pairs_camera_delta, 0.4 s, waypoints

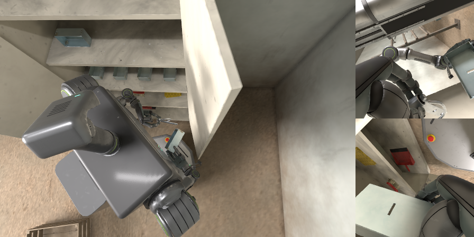R -34 205 1310, -55 -83 -13, -27 3 96, 85, tips 19 6 149, 25 108 150, 5 109 149, -14 109 144, -33 107 130. L -126 11 1165, 97 21 14, 16 -94 29, 19, tips 19 -38 148, 28 -75 149, 7 -75 149, -12 -51 66, -26 -50 60. Camera 1994, -8 -27 -96

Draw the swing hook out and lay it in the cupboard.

R: position x=+0 y=+0 z=+0 rotation rx=+0.1 ry=+0.1 rz=+0.0 grip=-15 thumb thumb_x=+0 thumb_y=+33 thumb_z=-3 index index_x=+0 index_y=-20 index_z=+0 middle middle_x=+1 middle_y=-11 middle_z=-1 ring ring_x=+1 ring_y=-5 ring_z=+0 little little_x=+0 little_y=+0 little_z=+1 | L: position x=+18 y=-53 z=-89 rotation rx=-9.0 ry=+5.0 rz=-18.0 grip=-15 thumb thumb_x=+2 thumb_y=-31 thumb_z=-12 index index_x=-2 index_y=+18 index_z=-6 middle middle_x=-1 middle_y=+15 middle_z=-7 ring ring_x=+0 ring_y=+0 ring_z=+0 little little_x=+0 little_y=+0 little_z=+0
